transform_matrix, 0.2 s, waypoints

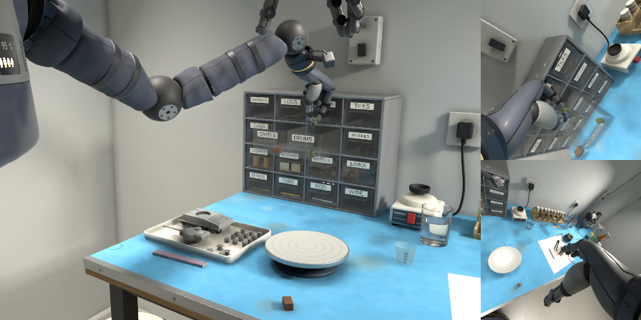R 477 87 426, 0 0 -100, 100 0 0, 96, tips 15 -12 123, 21 106 124, 4 106 125, -13 107 122, -28 104 102. L 662 515 246, -4 25 -97, -91 -42 -7, 1, tips 15 -35 124, 16 -57 125, 7 -45 63, -10 -43 56, -22 -42 50. Camera 267 -512 376, 19 96 -21, 98 -20 1
right matrix: 0.001 1.000 -0.001 0.477 1.000 -0.001 0.000 0.087 0.000 -0.001 -1.000 0.426; gripper: 0.096; thumb: 0.015 -0.012 0.123; index: 0.021 0.106 0.124; middle: 0.004 0.106 0.125; ring: -0.013 0.107 0.122; little: -0.028 0.104 0.102
left matrix: 0.422 -0.905 -0.044 0.662 -0.874 -0.420 0.246 0.515 -0.242 -0.066 -0.968 0.246; gripper: 0.001; thumb: 0.015 -0.035 0.124; index: 0.016 -0.057 0.125; middle: 0.007 -0.045 0.063; ring: -0.010 -0.043 0.056; little: -0.022 -0.042 0.050

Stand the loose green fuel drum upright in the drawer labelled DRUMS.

right matrix: 0.001 1.000 0.000 0.476 1.000 -0.001 0.000 0.087 0.000 0.000 -1.000 0.426
left matrix: 0.420 -0.907 -0.040 0.659 -0.874 -0.416 0.251 0.515 -0.244 -0.070 -0.967 0.193; gripper: 0.000; thumb: 0.016 -0.043 0.121; index: 0.017 -0.049 0.122; little: -0.021 -0.041 0.051
